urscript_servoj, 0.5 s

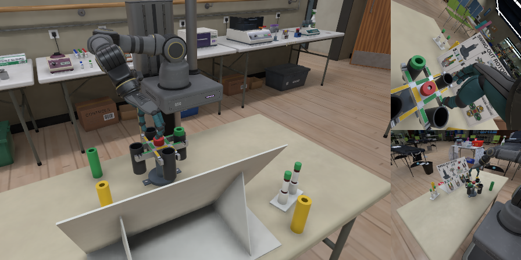R joints 101 80 92 96 -60 58 -32, 446 -258 195, 0 1 -100, 92 39 0, 46, tips 13 10 104, 18 69 106, 3 69 105. Torso joints 563. Base. Camera 1035 -455 542, -75 43 -49, 50 86 -1
servoj([1.7556, 1.3940, 1.6035, 1.6803, -1.0499, 1.0201, -0.5648])
rq_move(109)
set_thumb([0.013, 0.010, 0.104])
set_index([0.018, 0.069, 0.106])
set_middle([0.003, 0.069, 0.105])
set_torso([0.563])
set_base([0.000, 0.000, 0.0000])

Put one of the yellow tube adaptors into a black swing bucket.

servoj([1.5794, 1.4069, 1.4486, 1.2427, -1.1197, 0.9039, -0.4233])
set_index([0.018, 0.068, 0.106])
